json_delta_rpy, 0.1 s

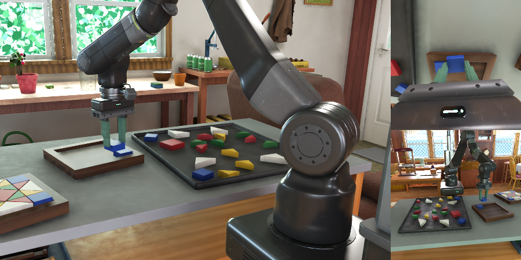R 603 215 947, 0 -1 -100, -31 95 -1, 40. Base. Camera -445 547 1278, 84 -47 -26, -48 -87 2

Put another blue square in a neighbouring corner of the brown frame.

{"arm": {"position": {"x": 4.4, "y": 19.6, "z": -1.5}, "rotation": {"roll": 0.0, "pitch": -0.1, "yaw": -1.2}, "grip": 0.32}}
